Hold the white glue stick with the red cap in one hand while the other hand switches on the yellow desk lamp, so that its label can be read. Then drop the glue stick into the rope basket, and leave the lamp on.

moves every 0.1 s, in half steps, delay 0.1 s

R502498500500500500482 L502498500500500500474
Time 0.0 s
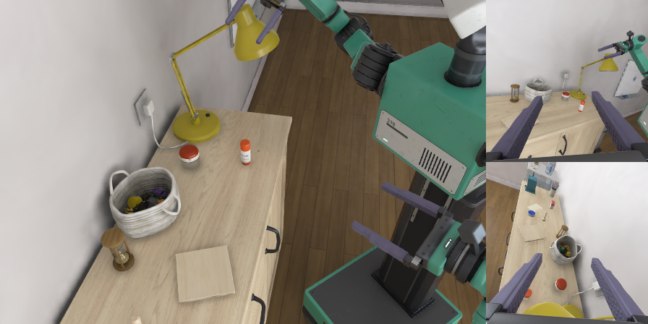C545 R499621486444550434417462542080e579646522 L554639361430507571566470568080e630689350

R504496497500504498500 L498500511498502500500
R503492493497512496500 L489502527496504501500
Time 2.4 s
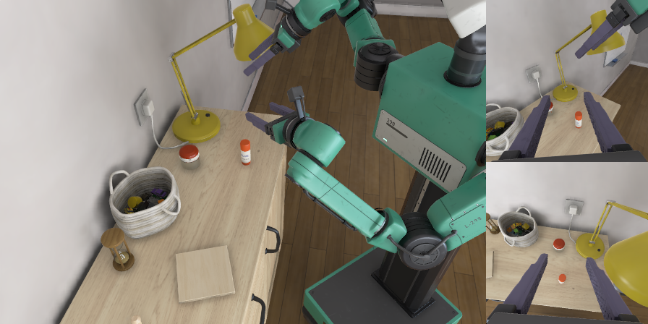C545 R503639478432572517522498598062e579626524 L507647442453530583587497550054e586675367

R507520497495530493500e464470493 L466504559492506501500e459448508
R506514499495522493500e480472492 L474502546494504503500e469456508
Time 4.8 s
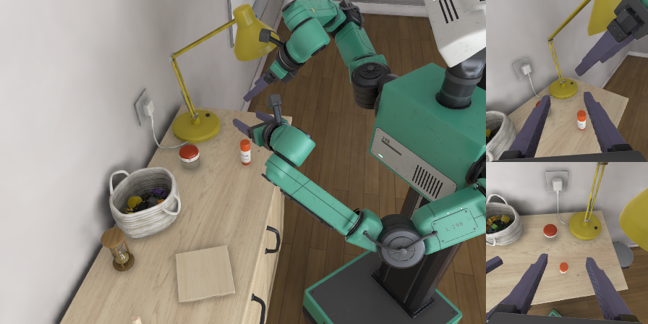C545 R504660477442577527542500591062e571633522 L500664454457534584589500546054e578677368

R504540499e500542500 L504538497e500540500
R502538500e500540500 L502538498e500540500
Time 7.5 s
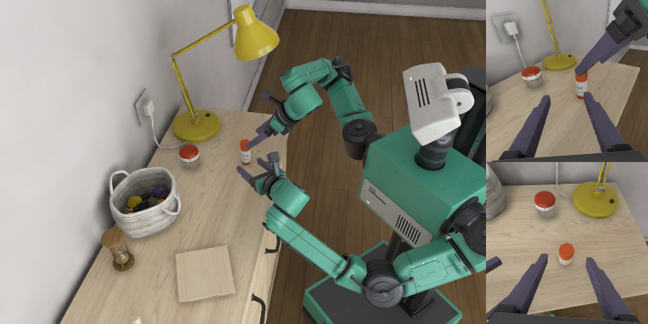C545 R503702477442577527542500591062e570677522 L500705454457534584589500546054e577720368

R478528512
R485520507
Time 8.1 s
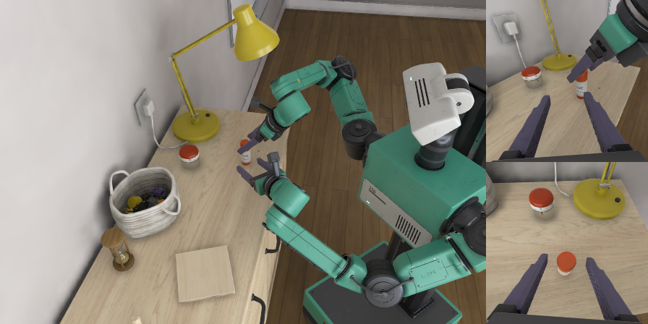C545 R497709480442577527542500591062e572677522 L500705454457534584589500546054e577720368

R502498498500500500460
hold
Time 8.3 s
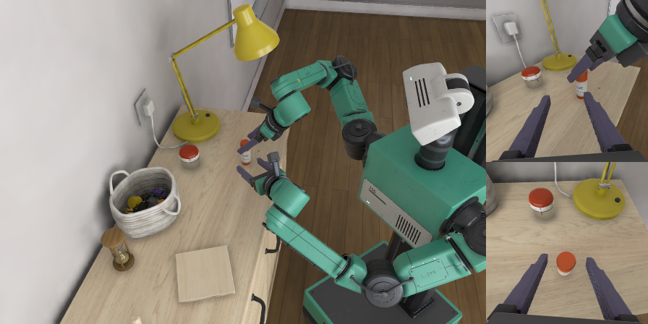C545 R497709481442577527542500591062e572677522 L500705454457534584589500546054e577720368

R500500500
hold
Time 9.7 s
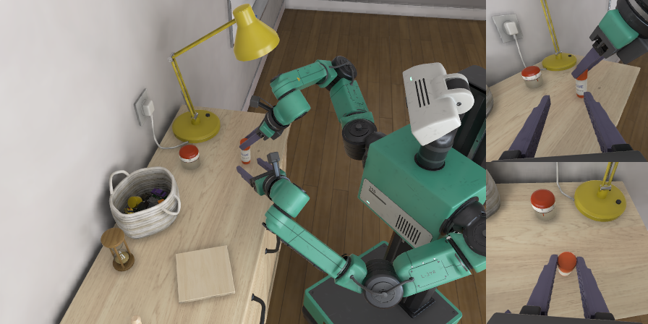C545 R497707480441577526539499592029e572677522 L500705454457534584589500546054e577721368

R493452461500470502500
R488456449500464500500
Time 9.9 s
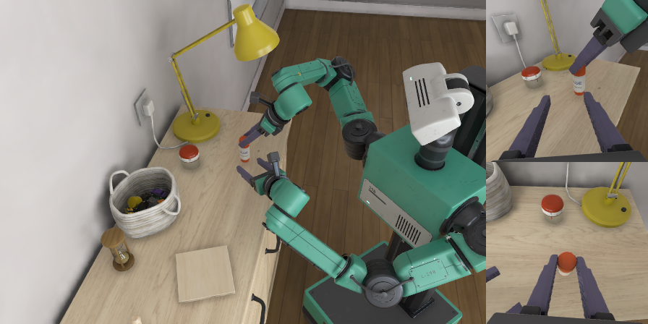C545 R496703477439577520531499595029e571677522 L500705454457534584589500546054e577720368

R488462445498464500500
R491470455498472502500
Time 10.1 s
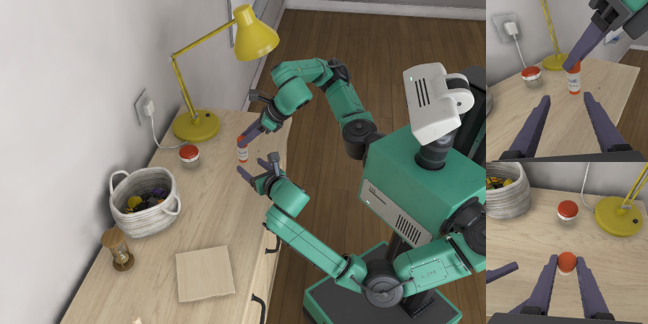C545 R495698471437577512518499598029e568678522 L500705454457534584589500546054e577720368

R496476468500480502500
R499486484
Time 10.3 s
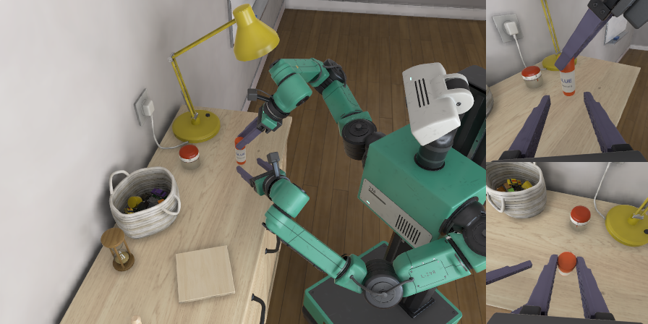C545 R493695467436577505508500600029e564678521 L500705454457534584589500546054e577721368

R501494494500496500500
hold
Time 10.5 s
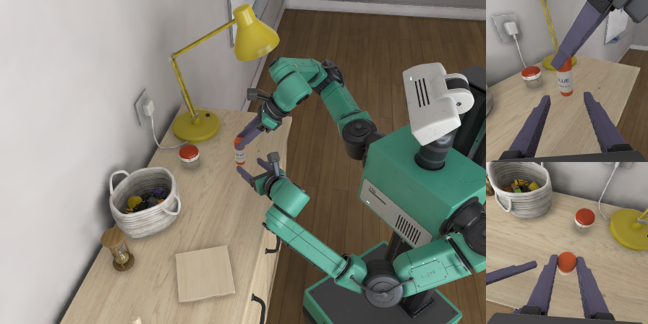C545 R493694465436577504505500600029e562679520 L500705454457534584589500546054e577720368

hold
hold
Le494480477
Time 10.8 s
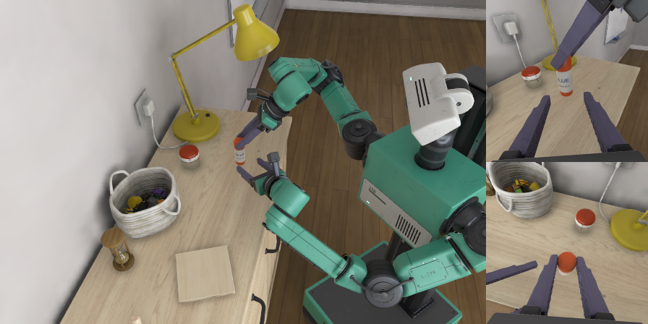C545 R493694465436577503505500600029e562679521 L500705454457534584589500546054e577721368

Le489462455
Le489450451
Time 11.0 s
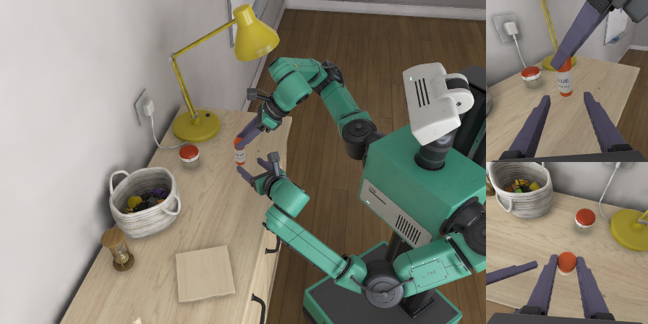C545 R493694465436577503505500600029e562679521 L500705454457534584589500546054e577719366

L504498499e491446455
Le493442461
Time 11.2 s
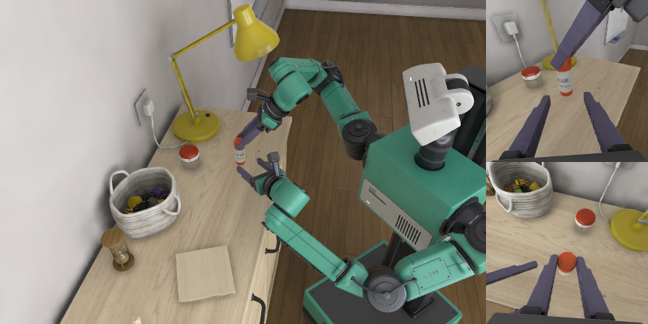C545 R493694465436577503505500600029e562679520 L500705454457534583589500546054e575714361

Le494448471
Le496446476
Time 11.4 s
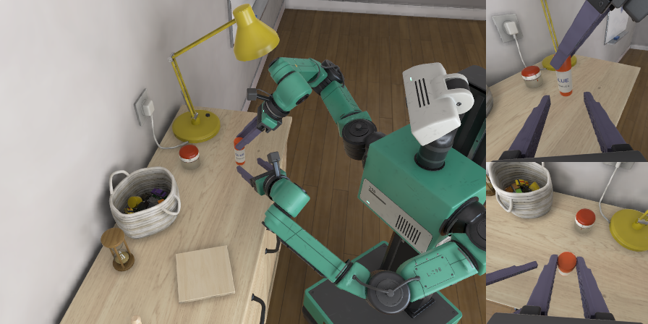C545 R493694465436577503505500600029e563679521 L500705454457534583589500546054e575707356

Le498448480
Le497448486
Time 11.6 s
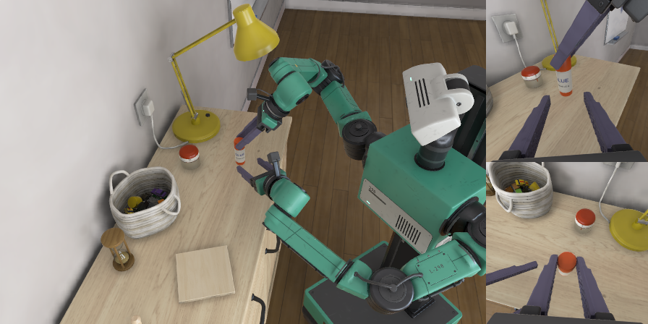C545 R493694465436577503505500600029e563679521 L500705454457534583589500546054e574702353

L500500508e494462501
L490502522
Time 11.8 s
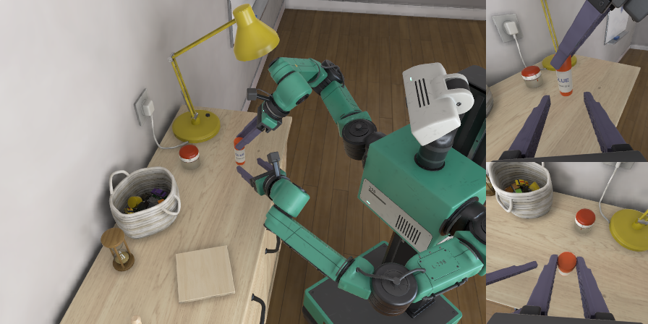C545 R493694465436577503505500600029e562679521 L500705454457534583589500546054e574696352

L483502538
L478502547
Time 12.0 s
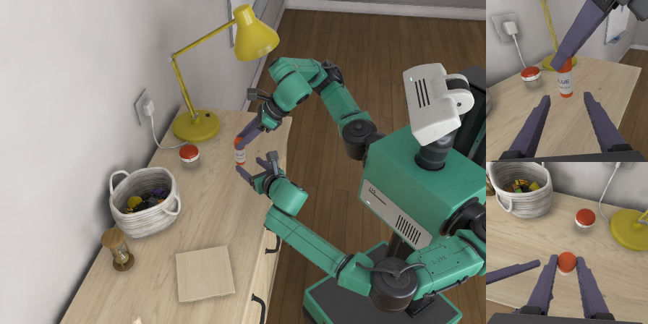C545 R493694465436577503505500600029e562679520 L499706456457534583589500546054e573694353

L480502545
L486500535
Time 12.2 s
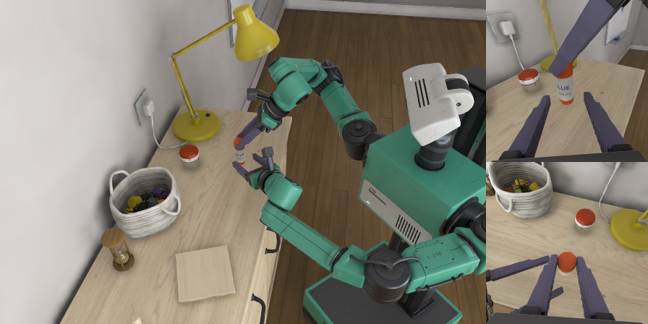C545 R493694465436577504505500600029e562679520 L496706461457534584589500545054e571695359

L490498524
L495498515500500500468
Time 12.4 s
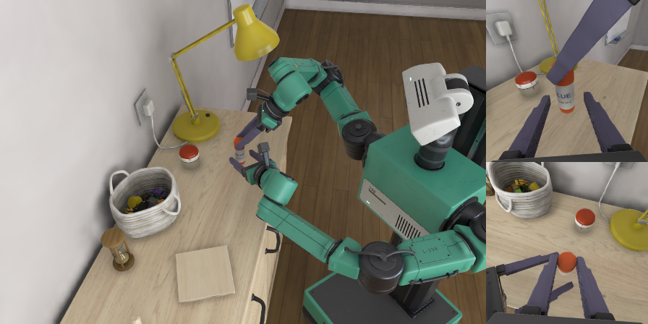C545 R493695466436577503505500600029e562679520 L494706465457534584589500545054e570695364

L498500509
hold
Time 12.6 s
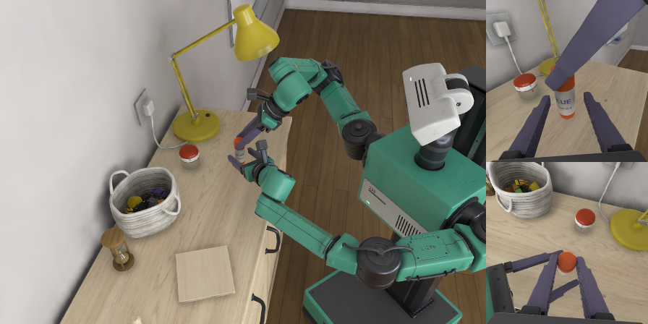C545 R493694465436577503505500600029e562679520 L493706467457534584589500545054e570695366

L502498502
hold
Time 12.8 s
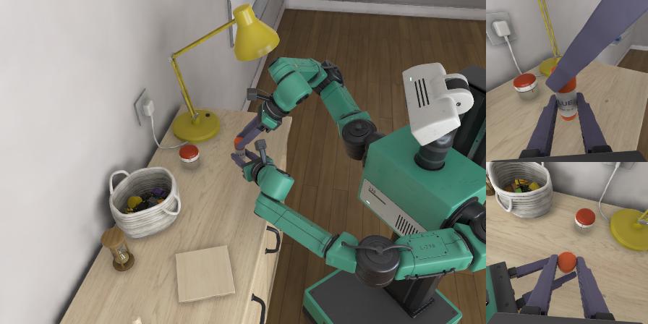C545 R493695465436577504505500600029e562679520 L493707468457535584589500545028e570695367

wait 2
L504498499500500502490
hold
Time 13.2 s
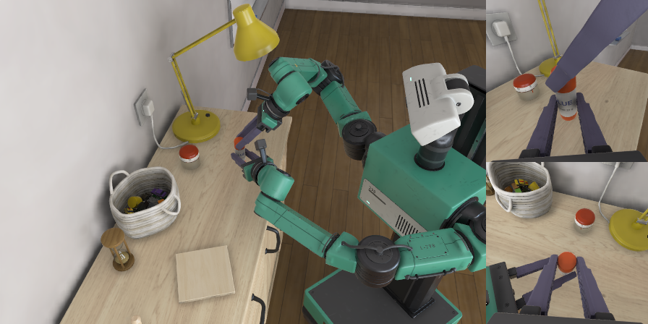C545 R493694466436577504505499600029e562679520 L493707468457534584589500546028e570695367

hold
R502498500498500500521 L504498501500500500500
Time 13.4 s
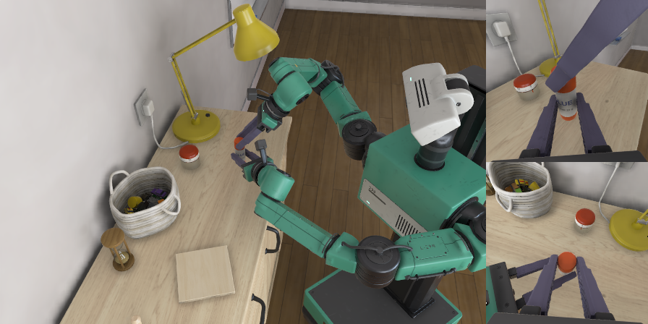C545 R493694465436577504505499600029e562679520 L493707468457534584589500546028e570695367

hold
hold
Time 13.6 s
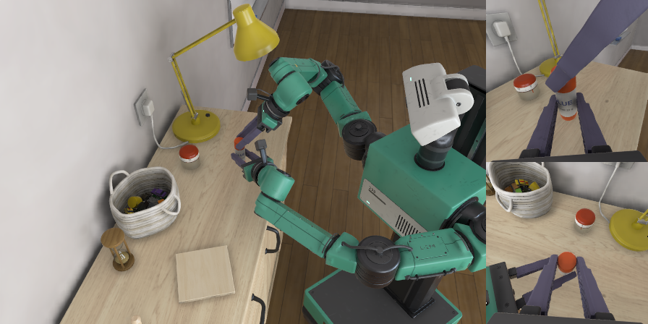C545 R493694466436577503505500600029e563679521 L493707468457534584589500546028e570695367

hold
hold
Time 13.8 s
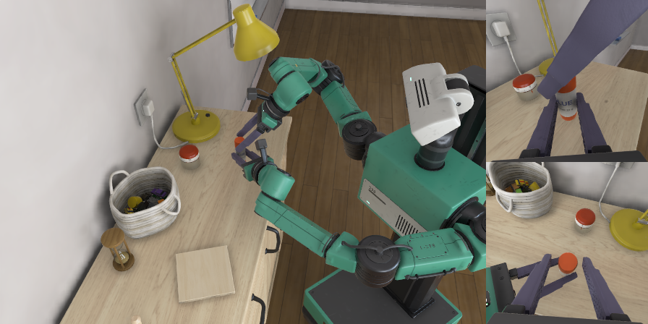C545 R493694466436577503505500600050e563679521 L493707468457534584589500546028e570695367

R504496499
hold
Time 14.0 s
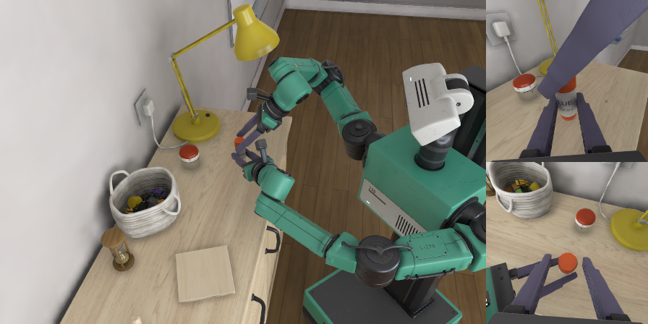C545 R493694465436577503505500600050e563679521 L493707468457534584589500546028e570695367

R514484499
R528468499
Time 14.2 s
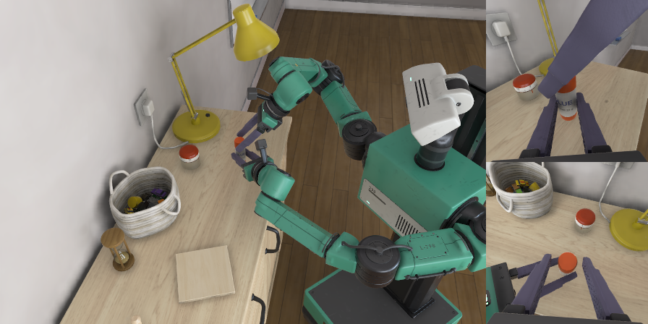C545 R494694466436577503505500600050e563679521 L493707468457534584589500546028e570695367

R545466512500504502500e509506504
R560480536503508504500
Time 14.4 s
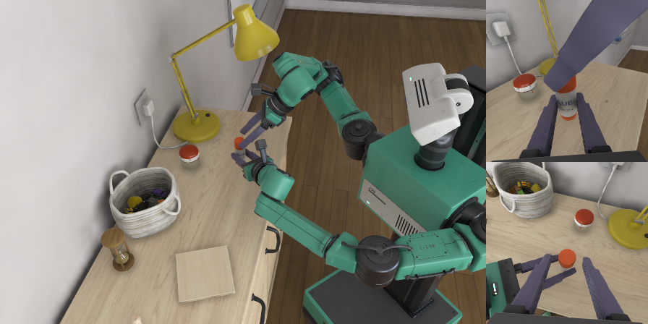C545 R497690466436577503505500600050e562679520 L493707468457534584589500546028e570695367

R557502565503512506500
R543524588503514506500
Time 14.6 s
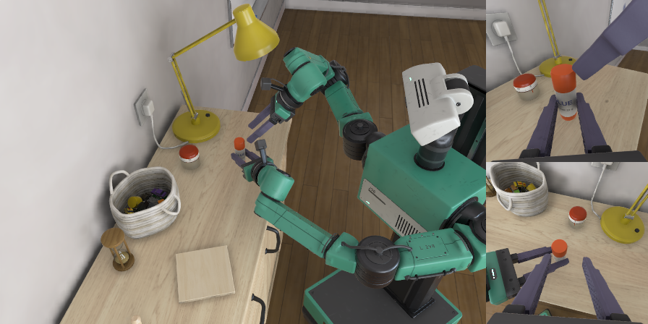C545 R503689471434575506509499600050e567680522 L493707468457534584589500546028e570695367

R525540599501514504500
R509544602501514504460e592576491 Le498500502
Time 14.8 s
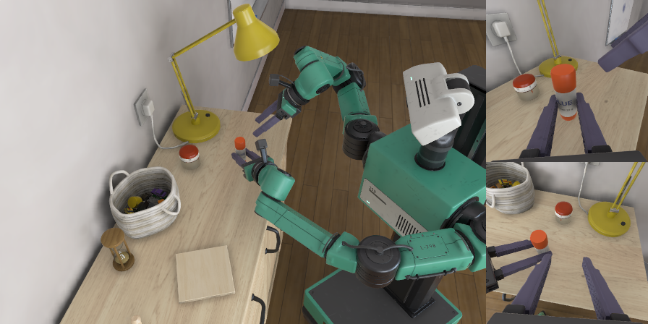C545 R507692481433573510514499599050e581684524 L493707468457534584589500546028e570695367

R493542603501516506460e548588487
R479538602503516506460e516584487
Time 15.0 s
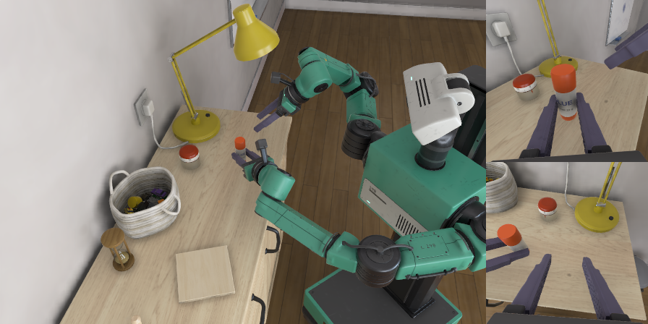C545 R507697492432572513519500598050e592692523 L493707468457534584589500546028e570695367

R461534597503516506460e502558489
R448530591503516506483e495526495
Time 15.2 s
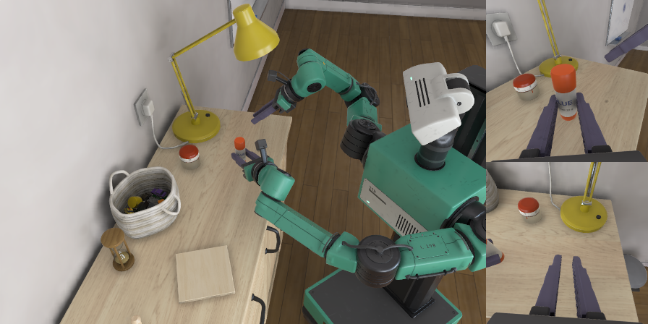C545 R504702503431571517524500597007e594701521 L493707468457534584589500546028e570695367

R437524587503516506500e486504503
R428522581503516507500e473492507
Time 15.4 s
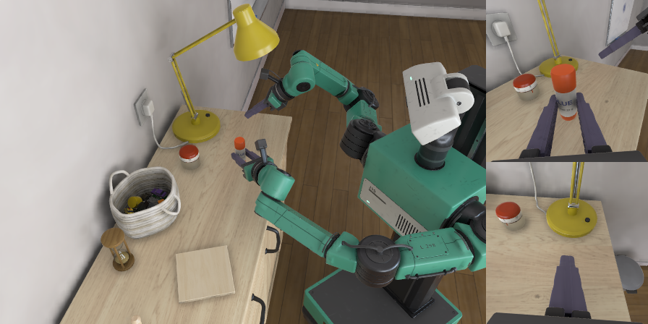C545 R498705512431569522530500595000e594705520 L493707468457534584589500546028e570695367

R418520572503516507500e461486511 L502498500
R413520567503516507500
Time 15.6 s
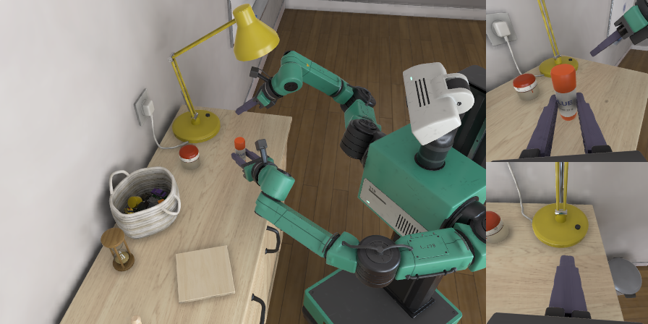C545 R489708521431568526535500594000e591704521 L493707468457534584589500546028e570695367

R423518555503514507500
R442518539503512506500
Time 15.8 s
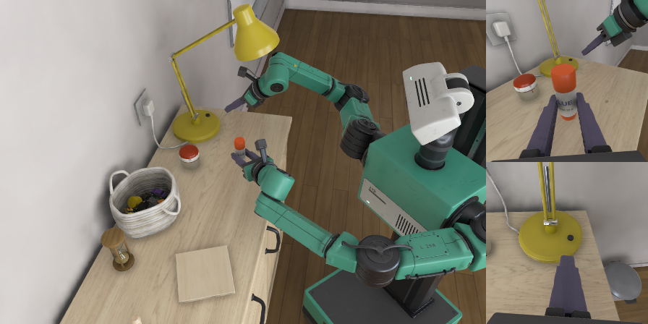C545 R480711528431566530540500592000e586702522 L493707468457534584589500546028e570695367

R465510521503508506500
hold
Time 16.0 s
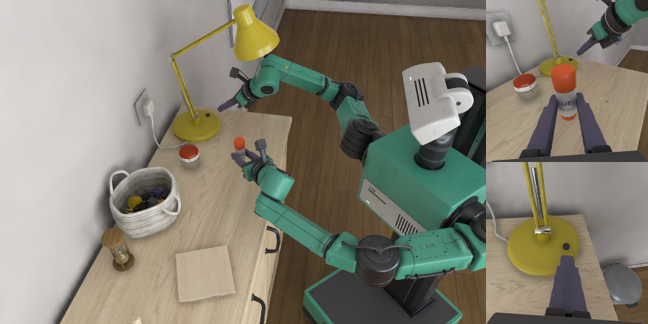C545 R474714532432565533544500590000e581701523 L493707468457534584589500546028e570695367

R498496500
hold
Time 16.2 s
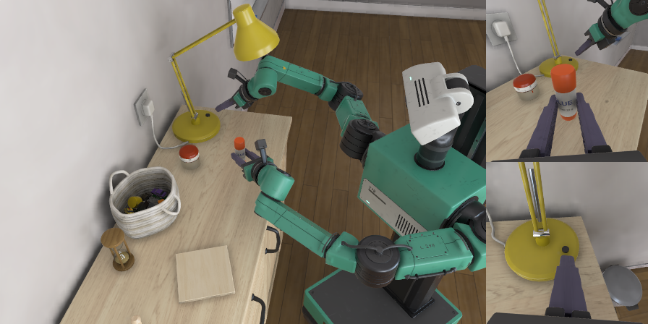C545 R474714532431564534544500590000e581701523 L493707468457534584589500546028e570695367

hold
hold
R502496498
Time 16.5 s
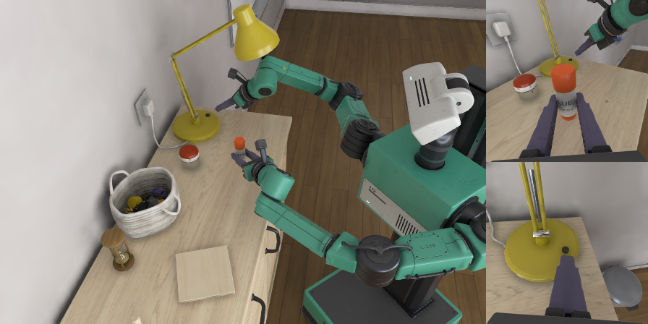C545 R473714532431564534544500590000e581701523 L493707468457534584589500546028e570695367

R502494498
hold
hold
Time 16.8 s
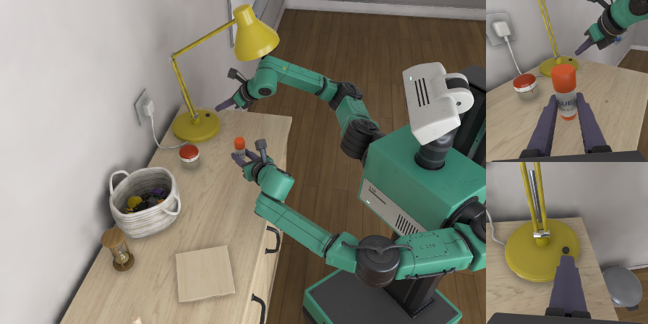C545 R473713532431564534544500590000e581700523 L493707468457534584589500546028e570695367

R498500500
R476508511
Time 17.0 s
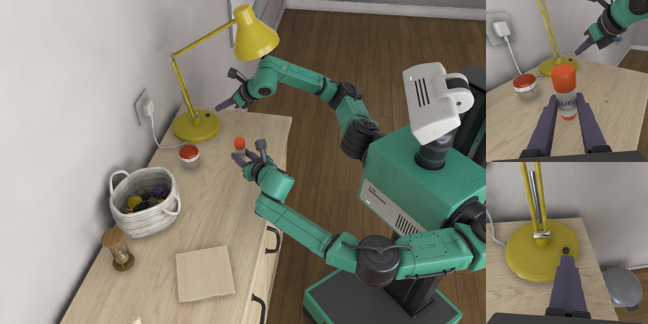C545 R473713532431564534544500590000e581700523 L493707468457534584589500546028e570695367

R451518521
R451524521
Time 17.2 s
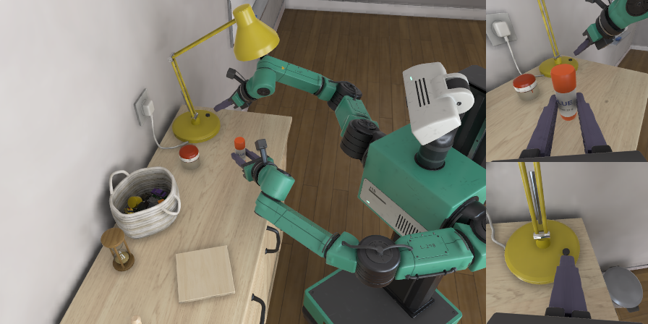C545 R471714532431564534544500590000e579700523 L493707468457534584589500546028e570695367

R465524517
R485522509
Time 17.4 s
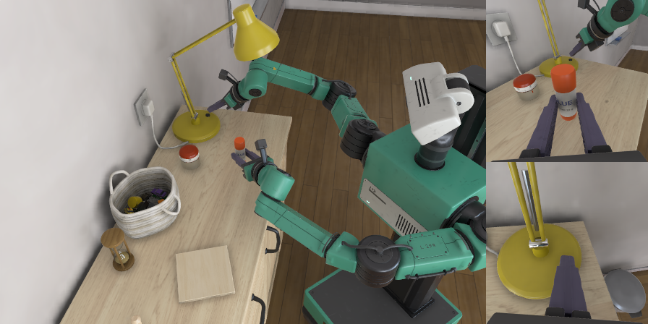C545 R465717535431564534544500590000e575699523 L493707468457534584589500546028e570695367

R498520502
R502514500
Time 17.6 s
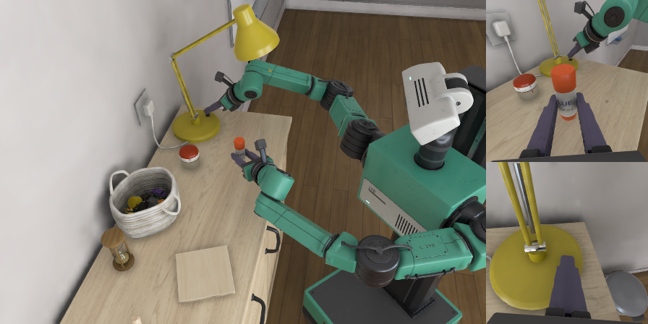C545 R463720536431564534544500590000e574698523 L493707468457534584589500546028e570695367

R502506500
R502490500
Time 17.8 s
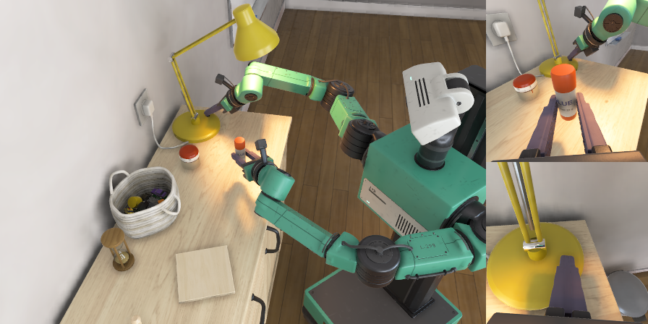C545 R463721536431564534544500590000e574699523 L493707468457534584589500546028e570695367

R506472499
R524446489e506500501
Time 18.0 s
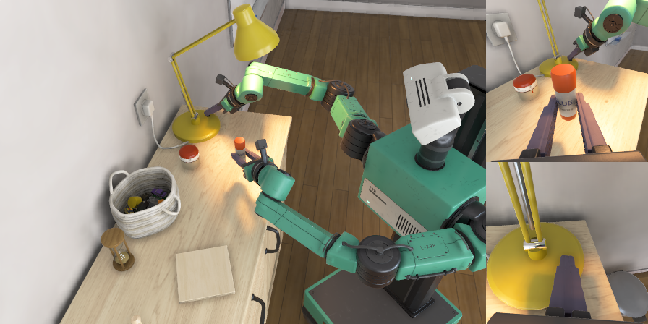C545 R463721536431564534544500590000e574698523 L493707468457534584589500546028e570695367

R545432477e516504501
R537452483
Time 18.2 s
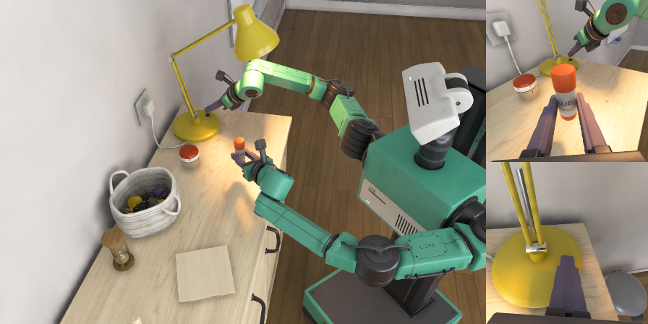C545 R464716535431564534544500590000e575698523 L493707468457534584589500546028e570695367

hold
hold
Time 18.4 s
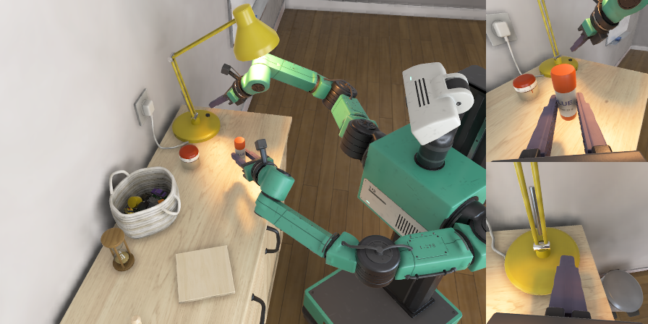C545 R469710533431564534544500590000e576699523 L493706468457534584589500546028e570695367

hold
hold
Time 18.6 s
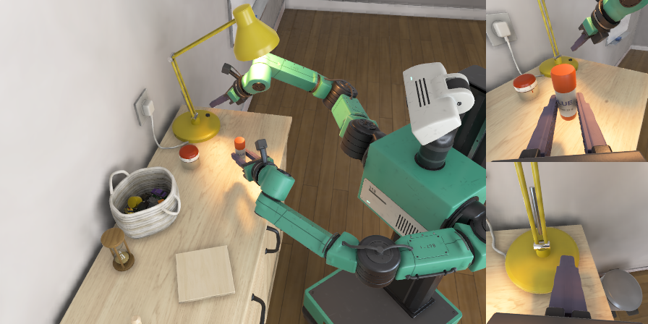C545 R469710533431564534544500590000e576699523 L493707468457534584589500546028e570695367

hold
R504494499
